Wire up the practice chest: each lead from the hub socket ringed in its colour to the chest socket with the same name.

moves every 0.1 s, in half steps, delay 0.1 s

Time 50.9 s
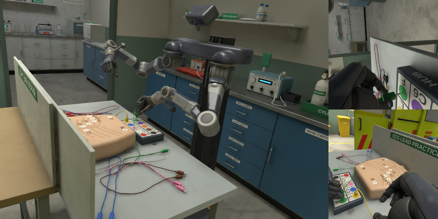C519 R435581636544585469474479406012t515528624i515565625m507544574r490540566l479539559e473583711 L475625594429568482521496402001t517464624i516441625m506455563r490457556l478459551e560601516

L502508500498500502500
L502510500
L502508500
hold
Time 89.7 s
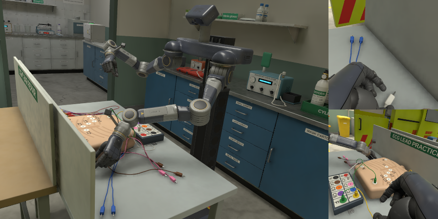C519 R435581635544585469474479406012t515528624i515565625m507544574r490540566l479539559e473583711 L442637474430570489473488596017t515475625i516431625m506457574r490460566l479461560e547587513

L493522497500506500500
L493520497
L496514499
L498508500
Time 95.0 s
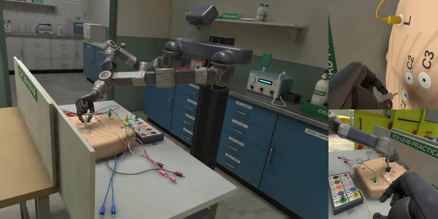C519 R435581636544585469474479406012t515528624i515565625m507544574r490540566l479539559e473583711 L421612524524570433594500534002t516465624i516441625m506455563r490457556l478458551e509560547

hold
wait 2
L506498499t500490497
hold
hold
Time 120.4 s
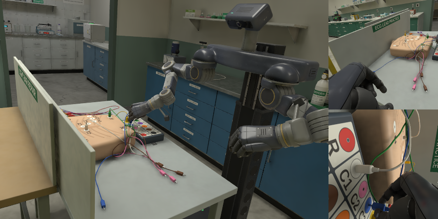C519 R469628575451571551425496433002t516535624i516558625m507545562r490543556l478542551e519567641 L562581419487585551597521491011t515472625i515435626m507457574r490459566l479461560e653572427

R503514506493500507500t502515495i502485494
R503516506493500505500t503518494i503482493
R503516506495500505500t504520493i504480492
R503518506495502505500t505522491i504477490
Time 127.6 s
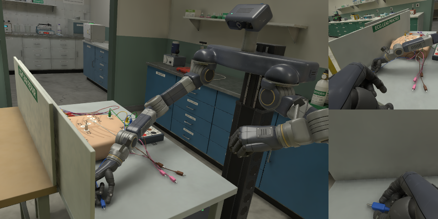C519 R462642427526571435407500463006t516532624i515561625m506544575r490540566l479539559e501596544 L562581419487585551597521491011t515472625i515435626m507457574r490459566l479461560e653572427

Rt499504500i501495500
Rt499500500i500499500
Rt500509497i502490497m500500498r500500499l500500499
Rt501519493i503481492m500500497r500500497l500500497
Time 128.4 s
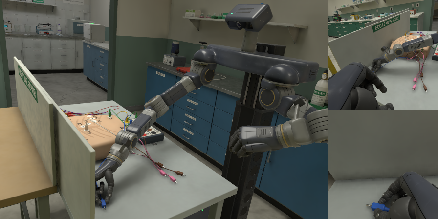C519 R462643427526571435407500463000t517535624i516557625m506544571r490540563l479540556e501596544 L562581419487585551597521491011t515472625i515435626m507457574r490459566l479461560e653572427

Rt500512496i502488496m500500497r500500497l500500498
Rt500515495i503485494m500500497r500500497l500500498
R501494504t500512496i502488495m500500497l500500498
R498476511t500511497i502489496m500500497r500501498l500501498
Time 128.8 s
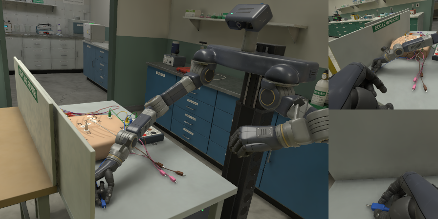C519 R462642428526571435407500463001t516535624i516557625m506544566r490540559l479540553e501596544 L562581419487585551597521491011t515472625i515435626m507457574r490459566l479461560e653572427

R495452517m500500497
R491426526502496502500m500500497l500501499
R488408533509490502500m500501498r499501499l500501499
R485394539518482507500t501513496i501487496e459446522
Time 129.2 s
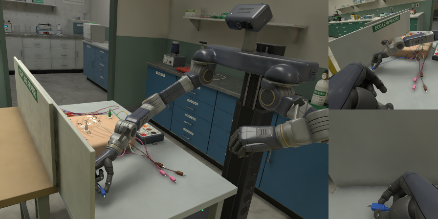C519 R460628433527573438408500460002t516535624i517558625m507545563r490541557l478541551e496593550 L562581419487585551597521491011t515472625i515435626m507457574r490459566l479461560e653572427

R483388542525476514500t501515495i502485495r500501499e456426514
R484386544528470517500t502518494i503482493r500502499e460418505
R484388546530468519500t502520492i504480491e469416498
R481394552530466521500t502522491i503477490e477420498
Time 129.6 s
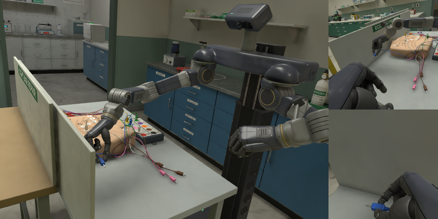C519 R457608441528586457417499444001t516535624i517558626m507545563r490542556l478542551e489581553 L562581419487585551597521491011t515472625i515435626m507457574r490459566l479461560e653572427

R477406563529466525500t503524490i502475488e481428508
R474422578528464527500t505524490e481438520
R472438589526464528500t507523490e484454532
R468454598524468528500t508524490i505476489e485466548
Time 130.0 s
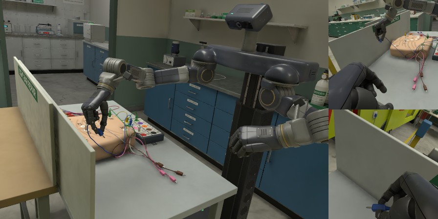C519 R450588460516598486437499423001t515535624i516557625m507545563r490543556l478542551e483563558 L562581419487585551597521491011t515472625i515435626m507457574r490459566l479461560e653572427

R465466604522470528500e487478559
R464478611517470527500e489492573
R463486615515470528500t501524490e493500581
R463494617513472528500t499522491i504479490e497506584
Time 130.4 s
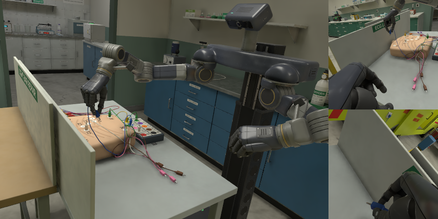C519 R441583484496600501456499410001t519535624i516557625m507545563r490543556l478542551e480561574 L562581419487585551597521491011t515472625i515435626m507457574r490459566l479461560e653572427

R463498617513474526500t500524490i505477489e504508585
R463502617511474528500t500521492i504479491e510514586
R465504616510470531500t499518493i503482492e519524588
R467508614508468533500t498511496i502489496r500501499e527532589
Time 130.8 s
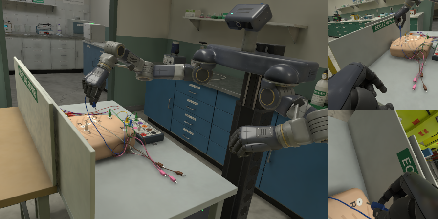C519 R433583509473596507476500403001t518535624i516557625m507545563r490543556l478542551e483564595 L562581419487585551597521491011t515472625i515435626m507457574r490459566l479461560e653572427

R468512610507466537500e534540585
R473520605504462542500t499510497e547554585
R475530596500460545500e557568577
R479556581498460545500e566586559
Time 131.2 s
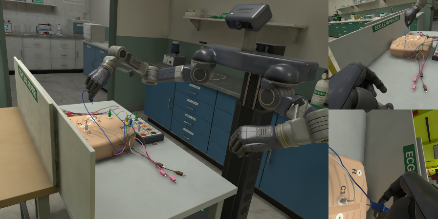C519 R426586530448585500500499400002t517535624i516558625m507545563r490544555l478542551e490572609 L562581419487585551597521491011t515472625i515435626m507457574r490459566l479461560e653572427

R484580566497464539500e568594538
R488592543499478525500e556580516
R492590524e538558499
R498574509e523538494
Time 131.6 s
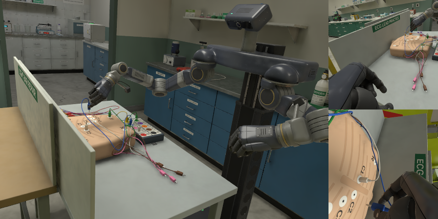C519 R422605542431570485521500402002t516535624i516558625m507545563r490544555l478542551e506593618 L562581419487585551597521491011t515472625i515435626m507457574r490459566l479461560e653572427

R501552504500500500500e515524495
R502526502
R502506502
R502500502
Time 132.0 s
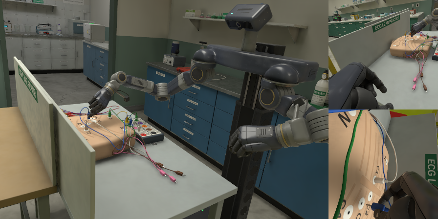C519 R421612542430570485521500402002t516535624i516558625m507545563r490544555l478542551e508597617 L562581419487585551597521491011t515472625i515435626m507457574r490459566l479461560e653572427

hold
hold
R500502500499500504500
R500508500495500507500
R502512502
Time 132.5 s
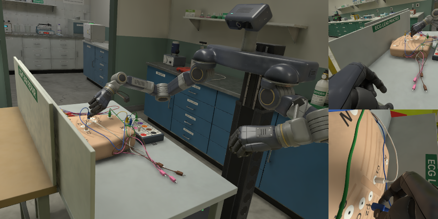C519 R421613542429569485521500402002t516535624i516558625m507545563r490544555l478542551e509597617 L562581419487585551597521491011t515472625i515435626m507457574r490459566l479461560e653572427

R502512502
R502512500
R502512500
hold
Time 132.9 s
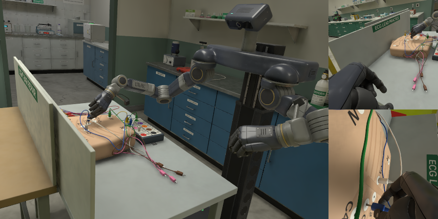C519 R421616542428568484521499402002t516535624i516558625m507545563r490544555l478542551e511600617 L562581419487585551597521491011t515472625i515435626m507457574r490459566l479461560e653572427

hold
hold
R501506504496500499500t502513496i502488496
R499510504492500500500
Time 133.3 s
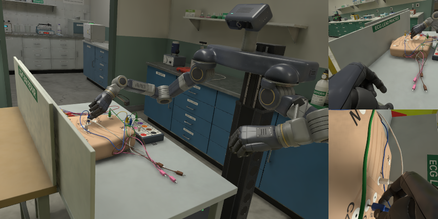C519 R422617542429568483521497402002t516535624i516558625m507545563r490544555l478542551e511601616 L562581419487585551597521491011t515472625i515435626m507457574r490459566l479461560e653572427

R499514506491500498500t502516495i502485495
R499516506491500498500t503518494i503482493
R499516506491500498500t503520492i504479491
R499520506491500498500t504522491i505476489
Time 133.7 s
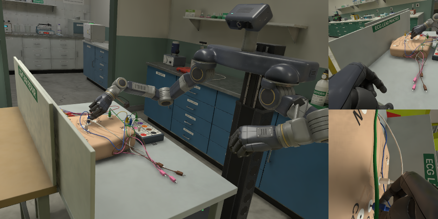C519 R421618542429567479521491403001t515536624i516558626m507545563r490544555l478542551e513603616 L562581419487585551597521491011t515472625i515435626m507457574r490459566l479461560e653572427

R499522506491500498500t505524489i505473487
R497524507493500495500t506525489i506472486
R497526507493500495500
R497524505495500497500t508524490i506472487
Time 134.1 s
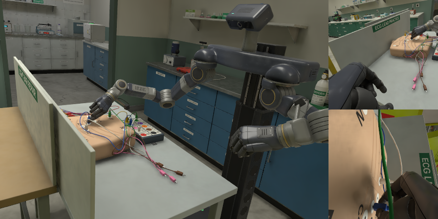C519 R422620542430566474521484404000t513538623i516559626m507545563r490544555l478542551e515606614 L562581419487585551597521491011t515472625i515435626m507457574r490459566l479461560e653572427

R497520507497502496500
hold
R497518505502500498500
hold
Rt507518493i504478491
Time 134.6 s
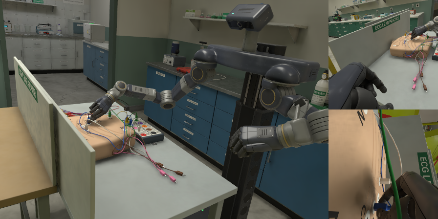C519 R422620542430566473520482404000t512538623i516559626m507545563r490544555l478542551e516607614 L562581419487585551597521491011t515472625i515435626m507457574r490459566l479461560e653572427

R499510504t502506498i501492498
R500502502t500499500i500501500
R500500502t500498500i500502500
R500498502t501497500i500503499
R502496502t501496500i500503499
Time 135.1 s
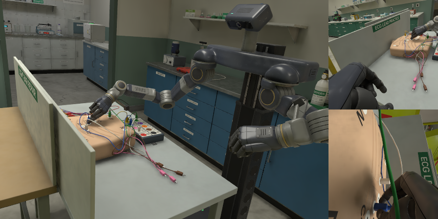C519 R421620542430567473520483404003t512536623i515562626m507545563r490544555l478542551e516607614 L562581419487585551597521491011t515472625i515435626m507457574r490459566l479461560e653572427

Rt501494501i499504500m500498504r500498504l500498504
R502496502t502495501m500499504l500499503
Ri500501500m500500506r500498506l501498506
Rm500500504r500499503
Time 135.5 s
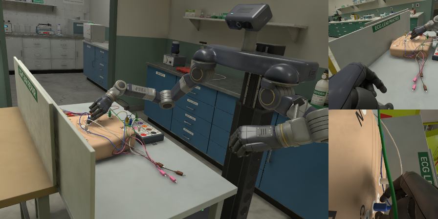C519 R422620543430567473520483404010t513530624i515566626m507544566r490542559l478540553e516607614 L562581419487585551597521491011t515472625i515435626m507457574r490459566l479461560e653572427

Rt501499501m500498505l500500503
R504496501m500499504r500500502l500500502
R516484499l500500502
R529470492501502496500m500500502r500500502e503490516
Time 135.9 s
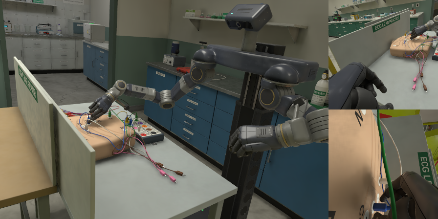C519 R422619542430567473520483404011t515529625i515566625m507543571r490541562l478539558e516607614 L562581419487585551597521491011t515472625i515435626m507457574r490459566l479461560e653572427

R544462475503506485500m500501502r500500502e489478518
R555458459507512474500r500500502e474466515
R566462439510516466500
R571464425509518460500
